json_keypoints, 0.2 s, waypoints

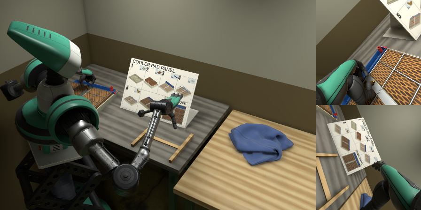R 513 -206 1031, 51 -1 -86, 50 82 28, 96, tips 15 -33 109, 21 127 110, 4 128 111, -12 128 107, -30 122 87. L 319 480 894, -1 0 -100, -98 -20 1, 7, tips 17 -31 106, 18 -63 108, 6 -43 74, -10 -40 66, -21 -39 60. Base. Camera -179 -1250 1923, 41 72 -56, 87 -50 -1
{"right": {"points": [452.2, -204.4, 1134.2, 483.5, -253.2, 1014.2, 542.1, -158.7, 1047.1], "thumb": [15.3, -33.5, 109.1], "index": [21.2, 126.7, 109.6], "middle": [3.9, 127.7, 110.9], "ring": [-12.5, 128.1, 107.0], "little": [-29.7, 122.2, 86.9]}, "left": {"points": [320.2, 479.9, 1014.4, 306.1, 477.0, 894.5, 332.9, 482.4, 894.4], "thumb": [16.9, -30.8, 105.9], "index": [17.9, -63.3, 107.9], "middle": [6.4, -43.2, 74.4], "ring": [-9.8, -40.1, 66.2], "little": [-20.8, -38.9, 59.6]}, "base": [0.0, 0.0, 0.000]}

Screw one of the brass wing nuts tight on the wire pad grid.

{"right": {"points": [452.1, -204.2, 1134.5, 483.5, -253.1, 1014.5, 542.0, -158.5, 1047.4], "thumb": [15.1, -34.0, 108.4], "index": [21.1, 127.6, 108.8], "middle": [3.8, 127.8, 110.8], "ring": [-12.4, 128.5, 106.9], "little": [-29.8, 123.3, 86.1]}, "left": {"points": [314.9, 482.9, 1015.1, 301.1, 483.2, 895.1, 328.5, 480.9, 895.1], "thumb": [17.0, -30.8, 105.9], "middle": [6.4, -43.2, 74.9], "ring": [-9.8, -40.2, 66.9], "little": [-20.6, -38.9, 59.7]}, "base": [-0.1, 0.1, 0.000]}
